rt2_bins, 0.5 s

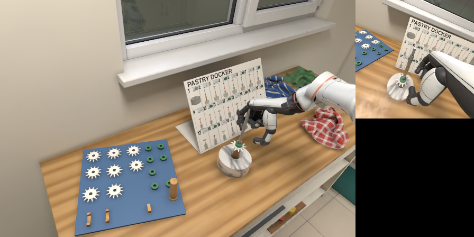R 637 -268 143, -7 26 -96, 99 14 -3, 32, tips 22 29 159, 22 103 161, 9 62 105, -14 57 94, -30 56 84. Base. Camera 165 193 725, 71 -28 -65, -33 -94 4

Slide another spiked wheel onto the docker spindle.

0 139 187 176 125 125 131 196 128 128 128 128 128 128 128 128 128 128 128 128 128 128 128 128 128 128
